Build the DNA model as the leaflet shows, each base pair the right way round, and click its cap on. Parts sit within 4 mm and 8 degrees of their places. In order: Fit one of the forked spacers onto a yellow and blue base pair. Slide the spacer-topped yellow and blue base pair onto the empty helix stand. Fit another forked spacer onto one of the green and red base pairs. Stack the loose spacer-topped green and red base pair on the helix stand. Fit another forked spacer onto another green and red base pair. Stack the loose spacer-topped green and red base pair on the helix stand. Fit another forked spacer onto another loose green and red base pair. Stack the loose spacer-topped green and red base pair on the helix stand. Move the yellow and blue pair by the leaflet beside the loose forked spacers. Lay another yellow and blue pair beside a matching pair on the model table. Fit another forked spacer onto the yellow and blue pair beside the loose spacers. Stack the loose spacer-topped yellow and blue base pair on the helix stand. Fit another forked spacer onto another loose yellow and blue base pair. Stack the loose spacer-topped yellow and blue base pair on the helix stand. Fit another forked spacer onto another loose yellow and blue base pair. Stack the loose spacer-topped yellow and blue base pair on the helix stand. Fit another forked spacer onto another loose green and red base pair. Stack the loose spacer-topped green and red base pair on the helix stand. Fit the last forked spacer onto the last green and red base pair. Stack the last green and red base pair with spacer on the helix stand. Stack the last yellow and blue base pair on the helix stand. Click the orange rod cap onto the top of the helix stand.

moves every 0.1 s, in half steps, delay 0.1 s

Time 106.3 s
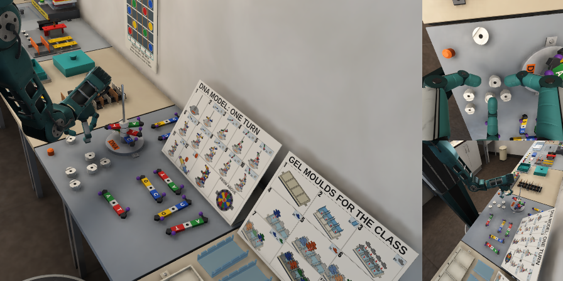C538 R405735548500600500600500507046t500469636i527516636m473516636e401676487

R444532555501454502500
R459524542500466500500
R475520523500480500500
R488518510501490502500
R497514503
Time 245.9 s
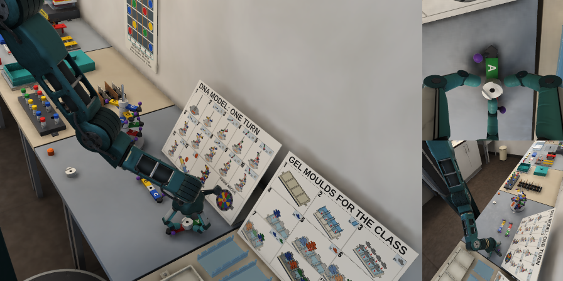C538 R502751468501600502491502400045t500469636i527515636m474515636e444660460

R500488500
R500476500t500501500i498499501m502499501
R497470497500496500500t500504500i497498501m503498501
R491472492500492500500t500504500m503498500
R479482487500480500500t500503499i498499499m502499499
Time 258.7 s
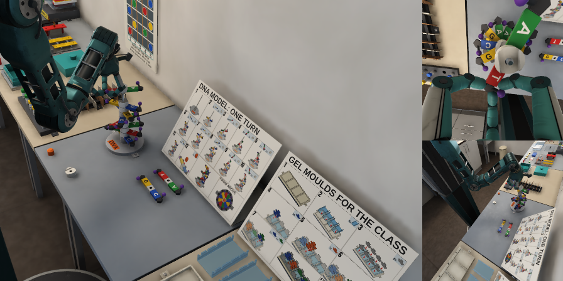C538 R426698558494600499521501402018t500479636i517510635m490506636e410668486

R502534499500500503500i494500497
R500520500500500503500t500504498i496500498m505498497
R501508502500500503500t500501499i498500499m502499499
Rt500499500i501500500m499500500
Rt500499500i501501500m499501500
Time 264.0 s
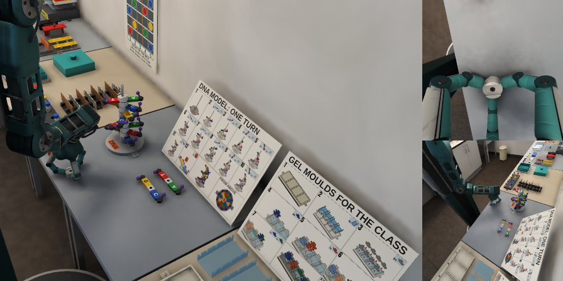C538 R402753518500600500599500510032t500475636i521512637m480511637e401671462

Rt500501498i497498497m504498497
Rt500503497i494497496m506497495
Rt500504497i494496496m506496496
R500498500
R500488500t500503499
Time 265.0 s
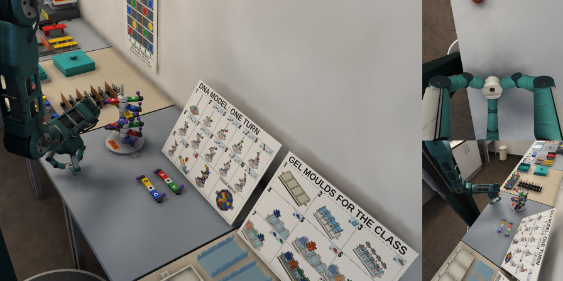C538 R403746518500600500600500509028t500476635i520511635m482510635e400670460

R584498498500532500500
R604502497500538500500
R615502495499542498500
R620502497499544498500
R622502497499544498500
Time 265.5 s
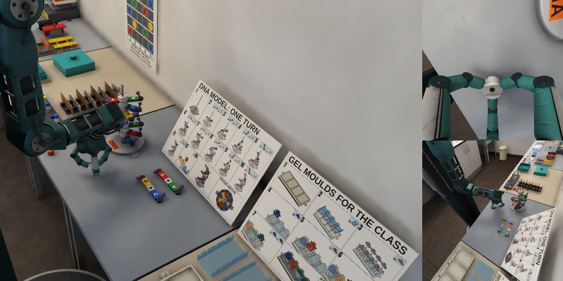C538 R425744517499600500598501481028t500476635i520511635m482510635e401671466

R624502496499544498500
R623502494499546498500
R621502496499546498500
R620502497500544497500
R617500497500542497500
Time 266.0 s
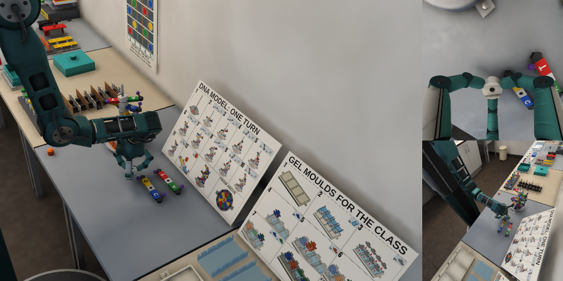C538 R457745516499600500583501444028t500476635i520511635m482510635e416669475

R607500494499540498500i495496497m504496498
R590500496499534498500i495496497m504496498
R563500497499524498500i495496497m504496498
R538500499499514498500i495495497m504496498
R518500500502506499500i495495497m504496498
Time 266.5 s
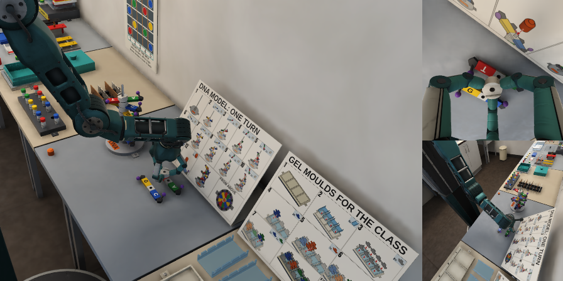C538 R481745515499600500561500421028t500476635i520511635m482510636e435664480

R506500501502502499500i495495497m504496498
Ri495495497m504496497
Ri495495497m504496497
Ri495495497m504496497
Ri495495497m504496498
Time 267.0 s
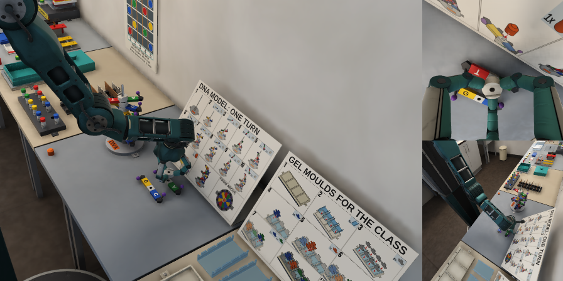C538 R484745515500600500558500419028t500476635i520511635m482510636e437663480

Ri495495497m504496498
Ri495495497m504496498
Ri495495497m504496497
Ri495495497m504496497
Rt500504498i494494495m506495496
R499506498499500498500t500509495i488491491m511492491
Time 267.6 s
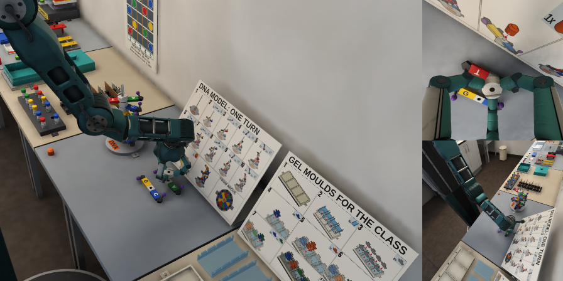C538 R484745516500600500558500419028t500476635i520511636m482510636e437663480

R500514497497500497500t500511494i485489489m515490489
R499520498499500496500i485489489m515490489
R500520500i485489488m515490489
R499518498i485489488m515490489
R502514499i485489489m515489489
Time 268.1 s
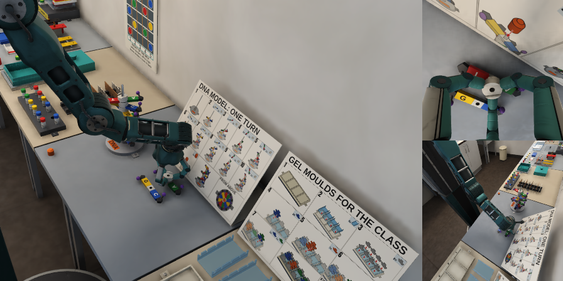C538 R484749515502600499559498419028t500477635i519511635m482510636e437663480

R500510500i485489489m515489489
R500506500t500508496i488491492m511492492
Rt500503499i496497498m504497498
Rt500499500i501500500m499500500
Rt500498500
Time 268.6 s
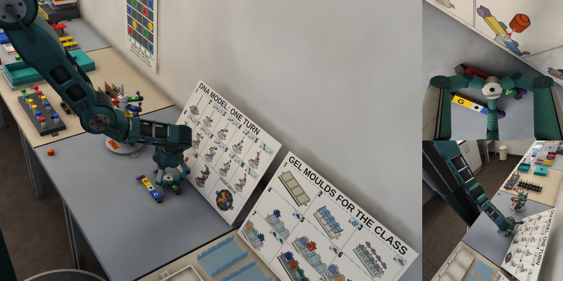C538 R484751515502600499558498419028t500476635i520511636m482510636e438662481

R500500500t500498500i502501500m498501500
Rt500498500m498501500
Rt500495500i505503500m493504500
Rt500494500i505503500m493504500
Rt500496501
hold
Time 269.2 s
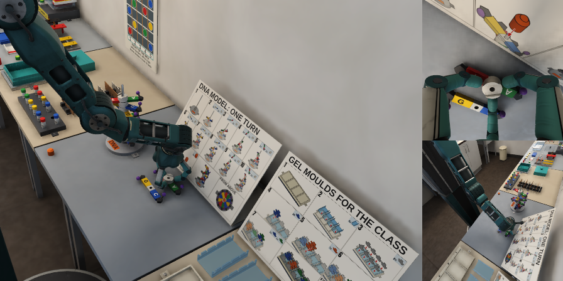C538 R484751515502600499558498419041t500470635i525514636m476514636e438662481

hold
hold
R500490500
R498478501t500501500i498499500m502499500
R495472504500496500500t500504500i497498500m503498500
R489472509498490501500
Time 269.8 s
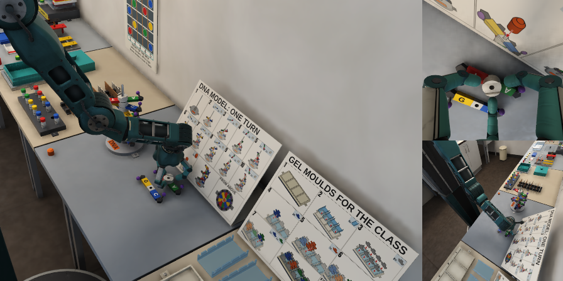C538 R484749515503600500558498419045t500469636i526515636m474515636e437663480

R483482520500480503500t500501500i500500501m501500500
R473492530500468503500t500502499i498499499m503498499
R468498540500460503500t500501500i499500500m501500500
R465500542500458503500i498499499m502499499
R471502534501466502500i500500501m499500501
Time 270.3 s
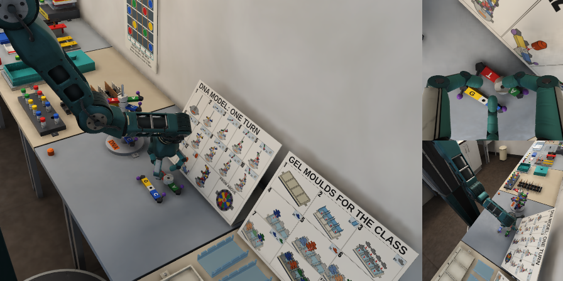C538 R479745521501600499574499433037t500473636i523513636m477513636e436663483

R478508524501474502500
R489518512
R497526505500494500500
R500530500
R501528502500500500500t500503500i497499500m503498500
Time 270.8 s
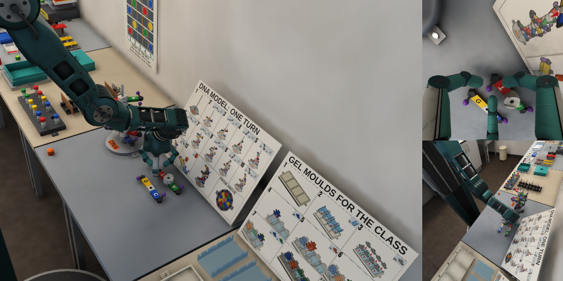C538 R474749526500600500586500449037t500473636i523514637m477513637e438660488

R500522500t500505500i495497500m505497500
R500516500
Rt500504500i495497500m505497500
Rt500503500i495497500m505497500
Rt500503500i499500500m501500500
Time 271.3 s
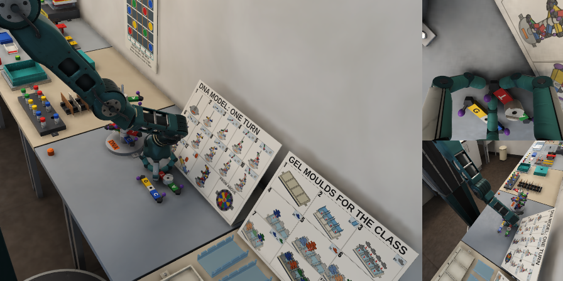C538 R474754526500600500586500449027t500478636i519511637m482511637e442658491

Rt500503500
Rt500504500
Rt500504500i500500499m500500499
Rt500504500
Rt500504500
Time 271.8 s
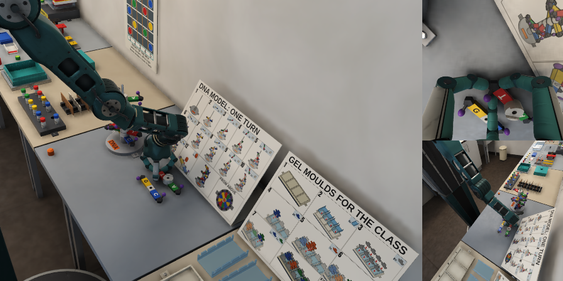C538 R474754526500600500586500449023t500484636i518511637m482511637e442658490

R500500500t500504500
Rt500500499i497498498m503498498
Rt500500498i494497497m506496496
Rt500501497i493496496m508496495
R501494502i496498498m506497497
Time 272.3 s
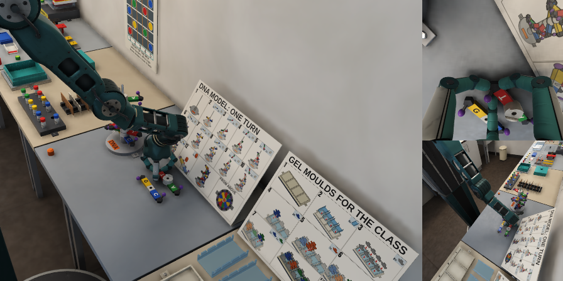C538 R474754526500600500586500449020t500486636i518510636m482510636e442658491

R501486502499498498500t500501499
R501482502496496498500
R500484500m505497497
R500490500496498498500
R500496500499500498500
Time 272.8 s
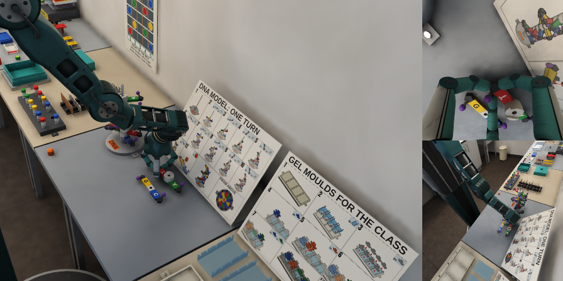C538 R474751527501600498587498450019t500486635i517510636m483510636e440659490

Ri496498498
hold
R500498500
R500492500
R500482500
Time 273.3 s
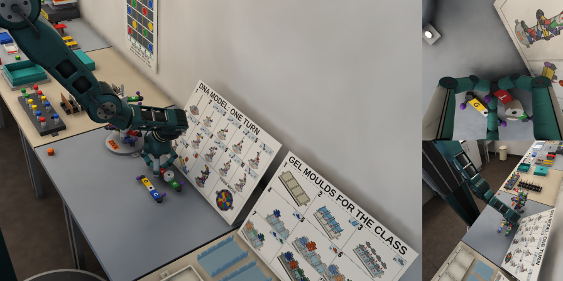C538 R474750527502600498587497450019t500486635i517510636m483510636e439660490

R500466503
R499454506500504500500
R500446513500512500500
R498446520500520500500
R497436534500528500500t500501500i495498498m505496496
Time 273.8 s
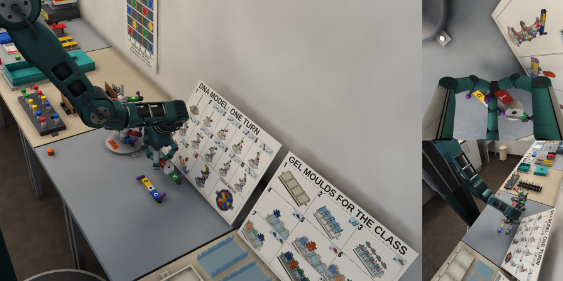C538 R474741528502600498585497447019t500486635i517510636m483510636e435662487

R493426542498534501500i495498497m506496496
R492412553500540500500i494497497m507495496
R488406557500544500500t500502499m507495495
R479404562500546500500m507495495
R471406566500546500500m507495495
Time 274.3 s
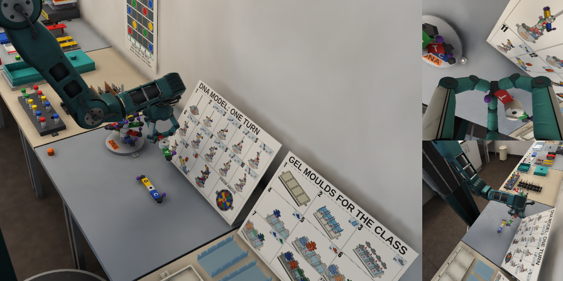C538 R472721539501600497564497424019t500486635i517510636m483510636e430664488

R461412569500544500500m507495495
R455416571501542502500m507495495
R449422573501542502500m507495495
R446428576500542500500m507495495
R442438574498540501500m507495495
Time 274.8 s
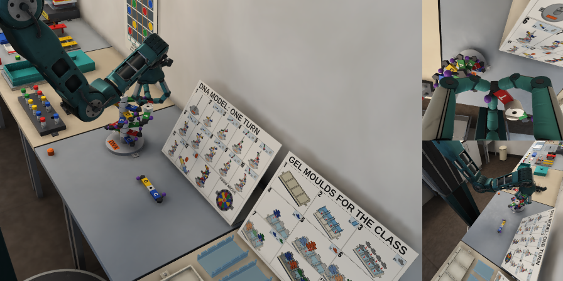C538 R462698557500600497531498405019t500486635i517510636m483510636e427663495

R444448570500536500500i494497497m507495495
R449464561501530502500i494497497m507495495
R457476551501526502500i494497497m507495495
R470490536500520500500t500501500i495498497m506496495
R479498525500512500500t500500501i496498498m505496496
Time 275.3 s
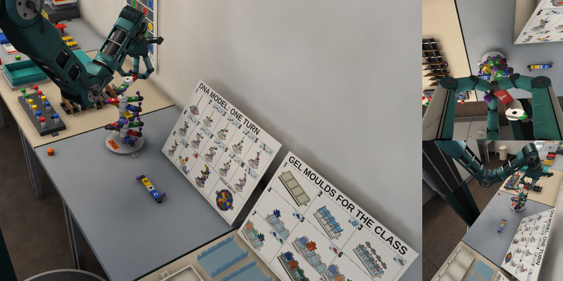C538 R449686574499600497501497400019t500486635i517510636m483510636e423659506

R487508513500506500500i496498498m505496496
R494514505i496498498m505496496
Rt500500499i496498498m505496496
Ri496498498m505496496
Ri496498498m505496496
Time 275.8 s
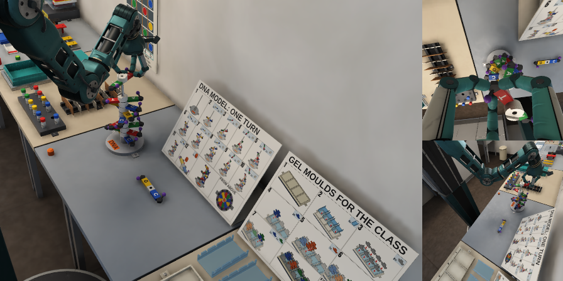C538 R445688578499600497495497400019t500486636i517510636m483510636e421659508

Ri496498498m505496496
Ri496498498m505496496
R500500500i496498498m505496496
Ri496498498m505496496
Ri496498498m505496496
Ri496498498m505496496
Ri496498498m505496496
R500500500i496498498m505496496
R500504500i496498498m505496496
R500508500498502501500i496498498m505496496
R500512500i496498498m505496496
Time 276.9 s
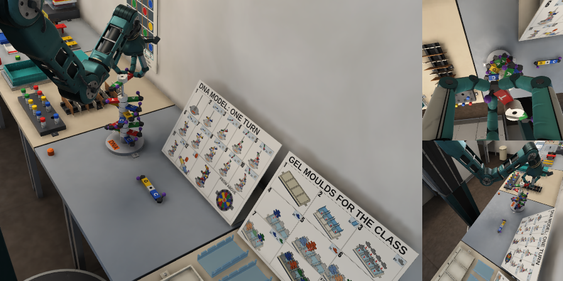C538 R445688578499600497495497400020t500486635i517510636m483510636e421659508

R500510500i496498498m505496496
R500510500i496498498m505495496
R500508500i496498498m505495496
R500506500i496498498m505495496
R500506500i496498498m505495496
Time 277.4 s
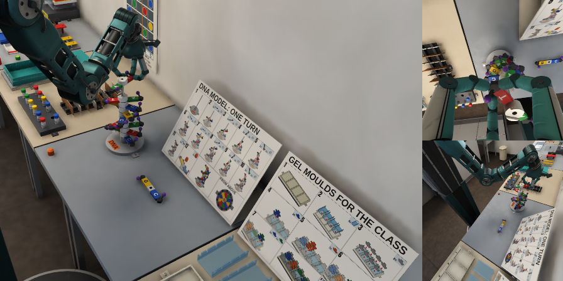C538 R445691578498600497494497400020t500486635i517510636m483510636e421659507

Rt500502499m505497497
hold
hold
R500504500t500501499
R500510500
R500516500
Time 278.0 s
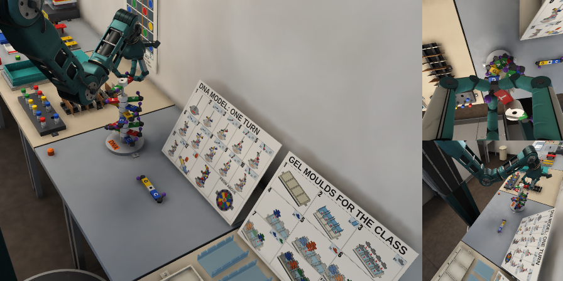C538 R445692578498600497494497400019t500486635i517510636m483510636e420659507

R500518500
R502516499500502500500i495498498
R503514497500506500500
R507514496500516500500
R512514495501526502500
